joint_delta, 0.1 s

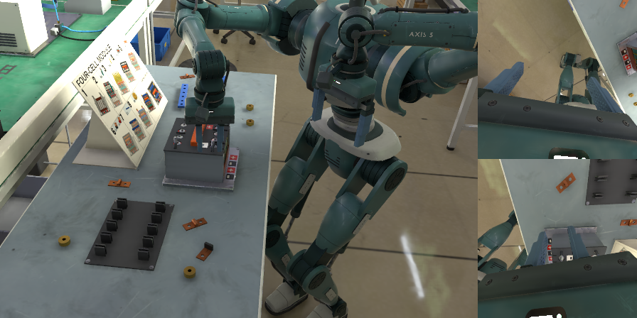R joints 100 12 -96 83 -79 87 11, 473 3 194, -1 0 -100, 86 -51 -1, 35. L joints -14 127 38 122 130 -86 48, 328 257 330, 0 0 -100, 0 -100 0, 110. Torso joints 384. Base. Camera 1006 811 824, -50 -65 -57, -81 59 4

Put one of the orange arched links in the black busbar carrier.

R500502500503500499501500 L500502501500501500501500 B514523526
